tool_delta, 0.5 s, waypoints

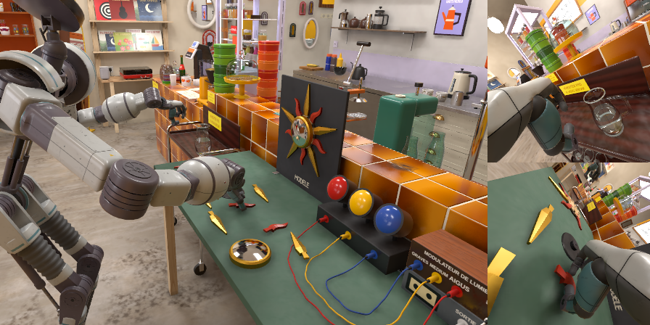R 10 704 1284, 40 91 14, -19 -7 98, 11, tips 24 34 132, 26 78 135, 9 54 92. L -349 560 1992, 19 93 31, -41 36 -83, 18, tips 24 -31 133, 25 -85 135, 9 -54 93. Base. Camera 707, 1 38 93, 100 -2 0

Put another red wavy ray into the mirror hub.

R495501488500500500489t502508498i501493498m500499493 L500500500500500500501t500500500i500500500m500500499 B500500500
